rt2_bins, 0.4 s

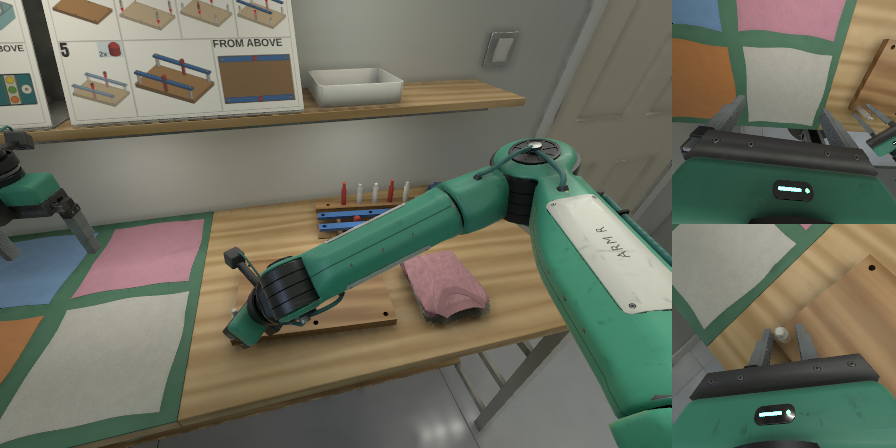R 473 137 50, 31 55 -78, 87 -49 0, 34. L 529 404 220, 0 0 -100, 1 -100 0, 110. Base. Head -7 38. Camera 141 -8 532, 78 -9 -61, -12 -99 0

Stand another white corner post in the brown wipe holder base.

0 123 121 132 128 126 128 175 128 128 128 128 128 128 0 128 128 128 128 128
